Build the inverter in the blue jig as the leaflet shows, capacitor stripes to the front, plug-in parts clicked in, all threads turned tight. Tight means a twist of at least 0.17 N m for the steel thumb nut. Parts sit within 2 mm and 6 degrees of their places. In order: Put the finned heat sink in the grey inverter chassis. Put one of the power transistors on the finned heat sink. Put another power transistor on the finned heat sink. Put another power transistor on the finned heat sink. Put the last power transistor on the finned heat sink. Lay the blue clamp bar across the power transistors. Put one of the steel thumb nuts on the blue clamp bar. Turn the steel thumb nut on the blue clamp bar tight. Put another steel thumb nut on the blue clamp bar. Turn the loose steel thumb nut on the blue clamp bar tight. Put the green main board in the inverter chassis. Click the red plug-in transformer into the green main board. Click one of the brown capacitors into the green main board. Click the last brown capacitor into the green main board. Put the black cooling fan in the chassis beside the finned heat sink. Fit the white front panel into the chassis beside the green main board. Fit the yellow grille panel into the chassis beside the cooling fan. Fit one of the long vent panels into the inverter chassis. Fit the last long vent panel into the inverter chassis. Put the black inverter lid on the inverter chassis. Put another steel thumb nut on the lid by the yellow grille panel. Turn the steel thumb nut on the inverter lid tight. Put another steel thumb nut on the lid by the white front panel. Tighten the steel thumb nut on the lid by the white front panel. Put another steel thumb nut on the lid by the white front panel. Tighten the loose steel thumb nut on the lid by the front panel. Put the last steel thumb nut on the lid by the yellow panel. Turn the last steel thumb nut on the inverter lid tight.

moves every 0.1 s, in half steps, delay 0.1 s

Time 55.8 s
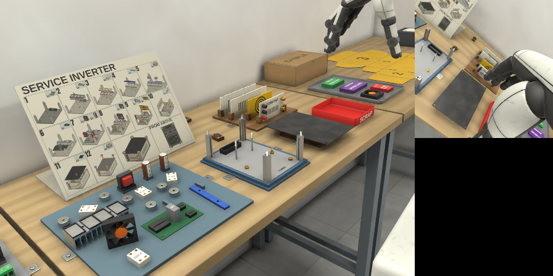C525 R594563495500600499423500564136t521485675i530648677m506649678r482650673l460647646e609478378

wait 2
Ri501500500m501500500r500485502l500497502
Ri503500500m502500500r501441491l502469509
Rm503500500r502416458l509424494
Ri503501500r503427424l511413455
Rr501466432l506443432
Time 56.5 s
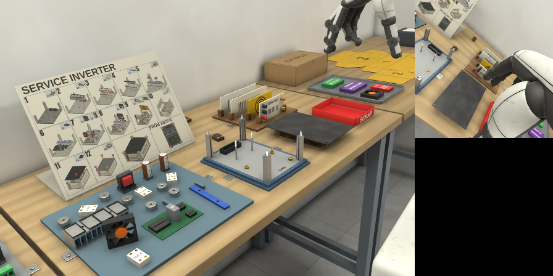C525 R594563495500600499423500564136t521485675i533648677m508649678r484575649l466591651e609478378

Rr501493463l502483450
Rl501500480
Rr501500498l501502494
B503505500
Rl500501496 B509516500
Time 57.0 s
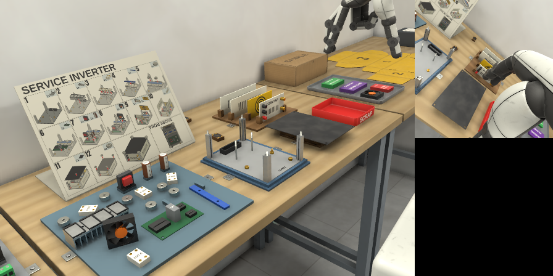C525 R594563495500600499423500564136t521484675i534648677m509649678r485557595l470555588e609478378

B516529500
R493498496 B521537500
B522537500
B517528500
B508515500
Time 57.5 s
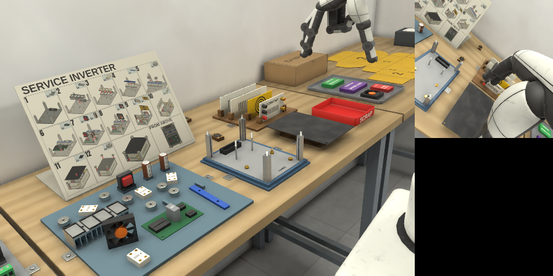C525 R575563488500600499423500564136t521484675i534648677m509649678r486557594l469555585e593478372

hold
hold
hold
hold
hold
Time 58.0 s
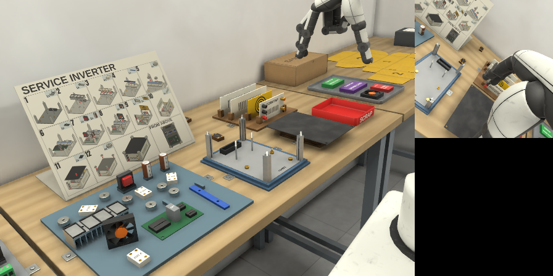C525 R574563488500600499423500564136t521484675i534648677m509649678r486557594l469555585e589478371

hold
hold
R500502500
R500510500e500512500
R499526498e500528500
R499542498e500538500
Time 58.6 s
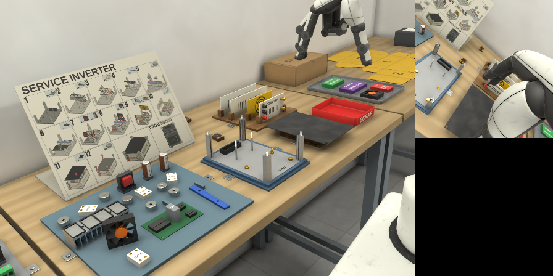C525 R574565487500600499423500564136t521484675i534648677m509649678r486557594l469555585e589479371

R500550500e501540502
R500546500e501540502
R499540498e500540500
R499538498e499540498
R500538500e500540500
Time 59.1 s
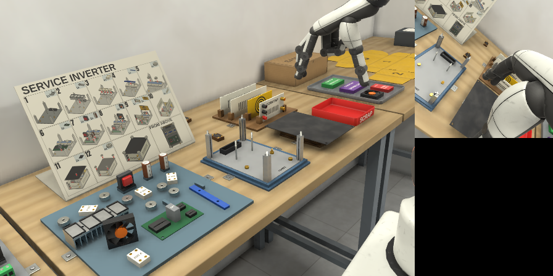C525 R574578487500600499423500564136t521484675i534648677m509649678r486557594l469555585e589489371

R500530500e499540498
R499516498e499532496
hold
hold
hold
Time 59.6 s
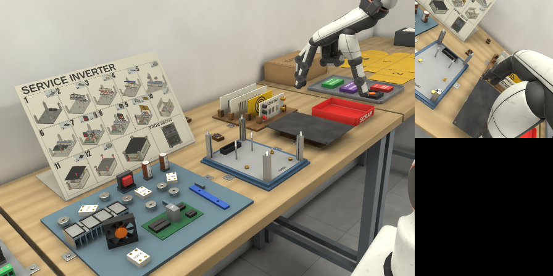C525 R574583487500600499423500564136t521484675i534648677m509649678r486557594l469555585e589498370

hold
R472498489t500501500i500499500m500499500
R440498478500502500500t500506502i500493501m500493500
R411504467t500511501i500488500m500488500
R397512459500502500500t500515501i500493499m500488500
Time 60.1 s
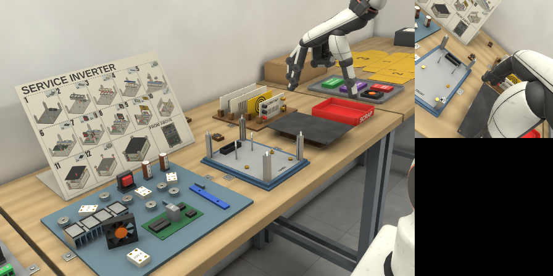C525 R565583484500600499424501564134t521487676i533639680m509645678r486557594l469555585e589498367

R390516457t500512500m500488500
R387516455501502502500t500510500i500495499m500488500
R387518454t500512500i500489500m500488500
R388518449501502504500t500512500i500488500m500488500
R389520449501504504500t500511500i500489500m500488500
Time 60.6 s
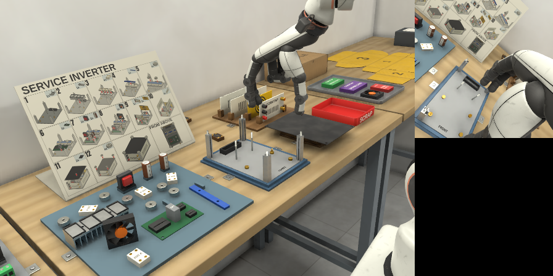C525 R535588472501600498425502566097t521508677i533627678m509625678r486557594l469555585e593499360

R389520449t500510500i500489500m500488500
R391522448t500509500i500488500m500488500
R391520448501502504500t500509500i500488500m500495500
R393520446t500508500i500495500m500495500
R392522444501502502500t500502500i500495500m500497500
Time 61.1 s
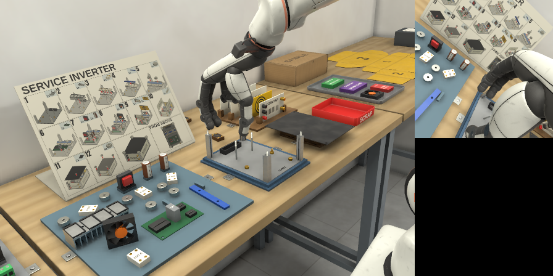C525 R505594458501600499427501568066t521523677i533609678m509610678r486557594l469555585e596499364

R392524442499502502500t500502500
R394524441499502504500t500502500i500497500r500500499l501500499
R395522441t500511498i500494499m500495499r500501496l501501497
R394524437499502502500t500502500i500499500m500499500r500501500l501500500
R397524438t500499500i500501500r500500501l500500501
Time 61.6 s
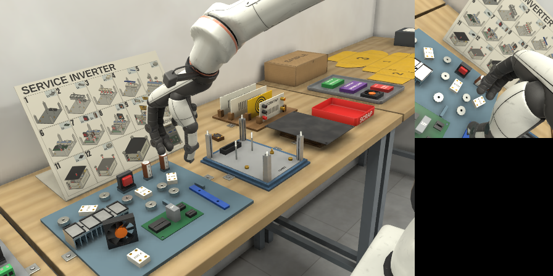C525 R476600442501600500428501569052t522531676i533603678m509605677r486557592l470556583e587498374

R401526439501502502500
R403526438
R410524441499502504500
R428520452
R448514465499502502500
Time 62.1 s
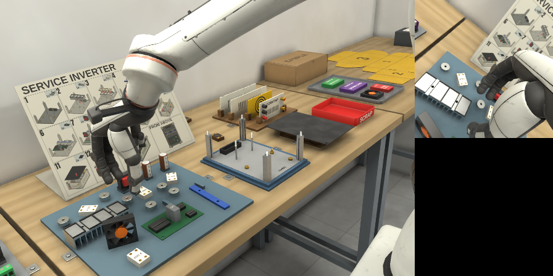C525 R449607426501600500430501571057t521527677i533606678m509606678r486557594l469555585e568501379

R467510478
R482506488
R494502495
hold
hold
